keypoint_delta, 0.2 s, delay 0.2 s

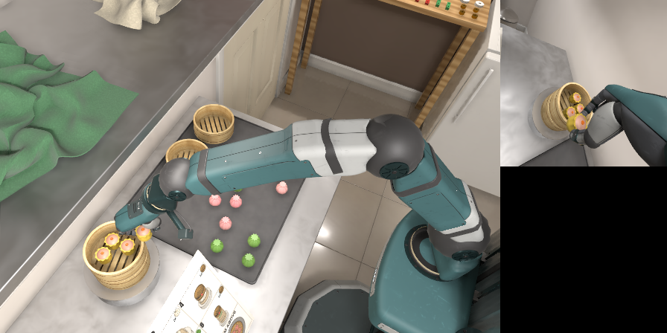R -186 795 388, 4 98 18, -98 7 -19, 16, tips 15 25 124, 15 68 125, 7 45 63. Base. Camera 1016, 5 81 59, 100 -7 0

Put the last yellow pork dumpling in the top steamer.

R441512461482502497513499501t501511497i502490497m500500500 B500500500
